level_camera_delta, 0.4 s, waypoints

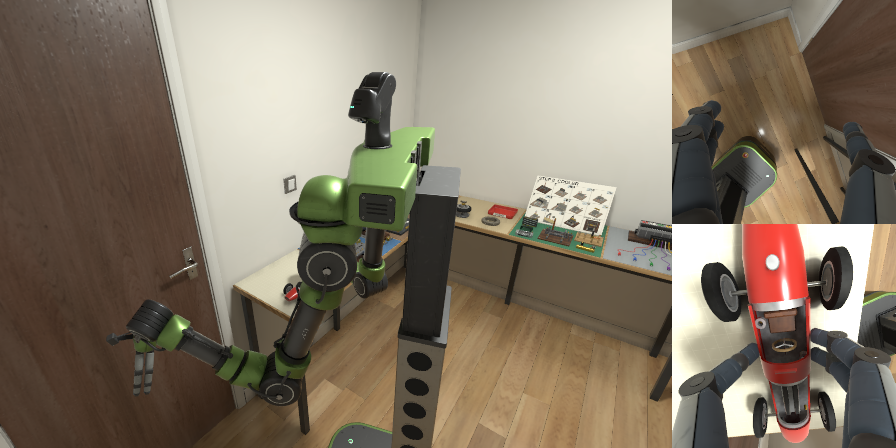R -119 931 1405, 3 100 0, 76 -2 -65, 51, tips 0 -34 145, 12 34 147, -12 34 147. L -542 733 685, -32 95 -3, -42 -11 90, 126, tips 0 75 145, 12 -74 147, -12 -74 147. Base. Camera 1786, -1 42 91, 100 3 0

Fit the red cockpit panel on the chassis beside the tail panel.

R500504500500500500485t500519495i500484497m500484497 L500500500
